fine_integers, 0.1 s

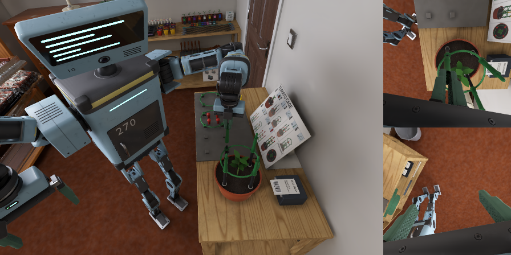R 374 -376 558, 3 0 -100, 0 -100 0, 110. L 402 237 378, 0 0 -100, 87 50 0, 6. Base. Camera 730 -242 973, -53 45 -72, 71 70 -9
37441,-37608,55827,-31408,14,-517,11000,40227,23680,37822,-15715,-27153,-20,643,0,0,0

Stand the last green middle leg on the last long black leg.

37448,-37558,55848,-31404,14,-520,11000,40459,23344,37122,-15734,-27176,-9,42,-3,4,1
